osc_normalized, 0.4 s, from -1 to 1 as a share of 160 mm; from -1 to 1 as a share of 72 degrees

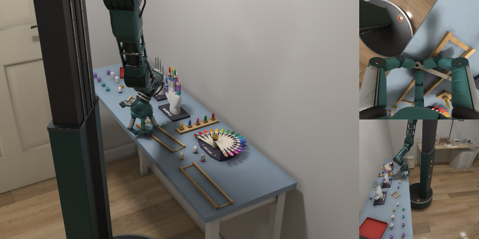R 52 305 790, 3 3 -100, 73 69 4, 20, tips 0 -19 136, 16 9 136, -15 9 136. Base. Camera 444 -1397 1870, -12 85 -50, 99 13 -1

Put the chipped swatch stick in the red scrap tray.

[0.055, 0.052, -0.006, -0.017, 0.019, 0.000, 0.73, 0.000, 0.000, 0.000, 0.000, 0.000, 0.000, 0.000, 0.000, 0.000, 0.000, 0.000, 0.000]
